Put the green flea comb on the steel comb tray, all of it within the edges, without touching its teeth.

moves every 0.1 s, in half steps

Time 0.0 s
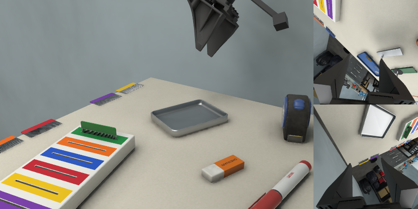C524 R524540408436576495463463415075 L442542276460581542487541410075

hold
R489496488503500500500
R473492468507500500500
R454488442513502498500
R441488422518502497493
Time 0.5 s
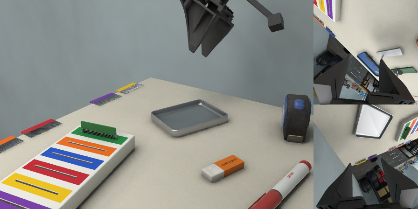C524 R518539402436577499462467413071 L442542276460581542487541410075

R433490410520502498500
R430494407520502498490
R428498404522502500500
R427500402522502500489
R426504401522502500500
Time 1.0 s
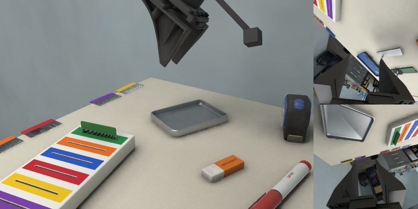C524 R502538381437577512461482410047 L442542276460581542487541410075

R429508401520500498490
R426514405520500498500
R426516408520500498494
R429520416519500499500
R435524428517500500500
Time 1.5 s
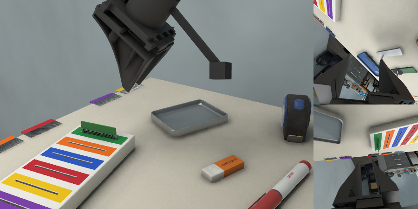C524 R487541362438575524460496409031 L442542276460581542487541410075

R445528446513500501500
R456532465
R469528480504500499500
hold
hold
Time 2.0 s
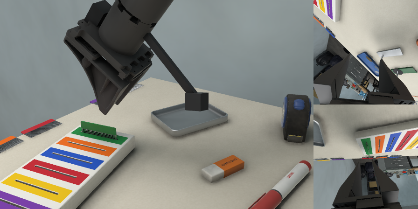C524 R481547356439574527460500408031 L442542276460581542487541410075

hold
R493500497500500503496
R483506500499500506500
R473516499496498508496
R472526498494496509500
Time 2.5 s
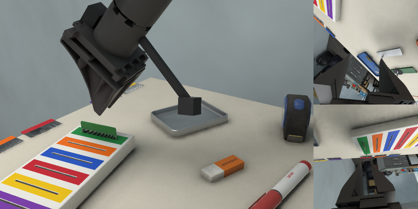C524 R478548356436572526460498408023 L442542276460581542487541410075

R476532500494498509497
R482532503
R488530504
R492524503
R496520501500498500500
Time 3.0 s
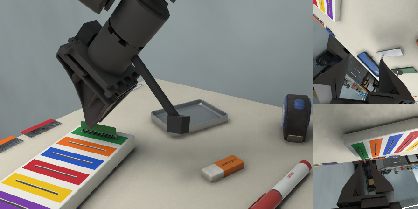C524 R474553356433570524461494408020 L442542276460581542487541410075

hold
R500510503500500500497
R500506503499500498497
hold
hold
R500504500
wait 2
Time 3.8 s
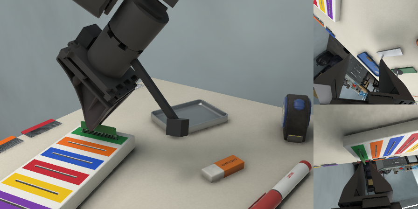C524 R474554356433570523461494408017 L442542276460581542487541410075

R502506506500500500496
R504508509500500500483
hold
R503508500
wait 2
R504496499
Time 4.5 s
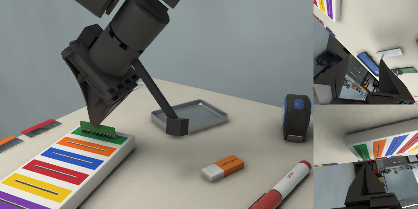C524 R474554358433570524461494408000 L442542276460581542487541410075

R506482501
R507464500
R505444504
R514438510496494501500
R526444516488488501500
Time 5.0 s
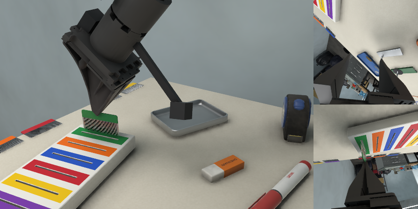C524 R476548358433571523462494408000 L442542276460581542487541410075

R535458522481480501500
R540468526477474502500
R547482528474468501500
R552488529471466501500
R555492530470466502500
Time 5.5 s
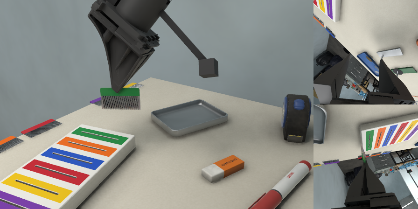C524 R484542364431572497480478405000 L442542276460581542487541410075

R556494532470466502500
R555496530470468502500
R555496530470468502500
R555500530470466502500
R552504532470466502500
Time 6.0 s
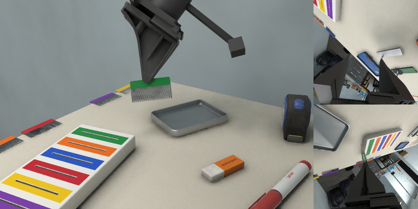C524 R496541371436568465504457410000 L442542276460581542487541410075

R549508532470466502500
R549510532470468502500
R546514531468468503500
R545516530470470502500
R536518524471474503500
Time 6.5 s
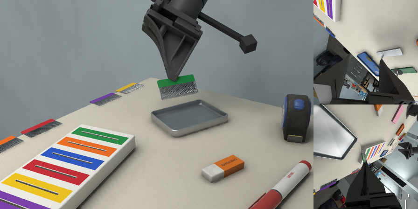C524 R507545378448557436524438425000 L442542276460581542487541410075

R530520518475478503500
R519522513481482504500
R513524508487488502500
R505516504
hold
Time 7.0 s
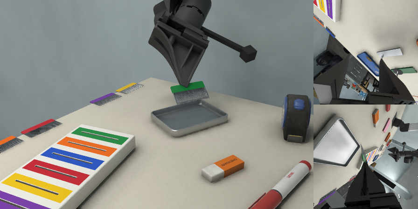C524 R512550380457548424534430437000 L442542276460581542487541410075

R498500501
hold
R498500501
R499512508498504501500
R499524513501506504500
R499532516503508505500
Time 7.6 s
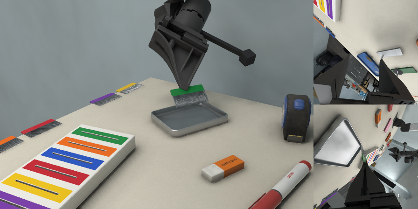C524 R512552382455548424534431436000 L442542276460581542487541410075

R499536513503508505500
R499534508
R499530506
R498526504
R500522503
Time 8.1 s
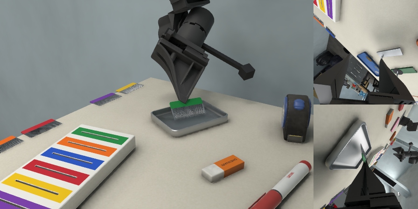C524 R511559384452549427534433433000 L442542276460581542487541410075

R498518501
R499514498497502500500
hold
R501508502
hold
hold
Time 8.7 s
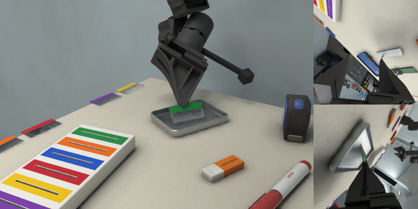C524 R511561384452548427533432434000 L442542276460581542487541410075

R500508500500500500521
hold
hold
hold
R502506503
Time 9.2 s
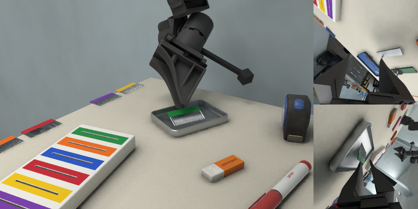C524 R511561384451548427533433434021 L442542276460581542487541410075

R499504508
R496496515501500502500
R492486523504500502500
R494476526508496504500
R498472526513492508500
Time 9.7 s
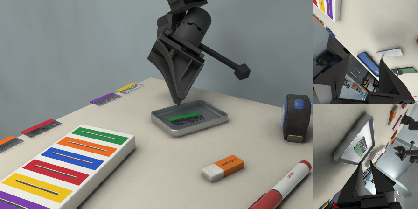C524 R510559388451549428535435432021 L442542276460581542487541410075

R502466523519490509507
R503460522524488513500
R503450522529486517510
R503442522533484519500
R505440521533484519507
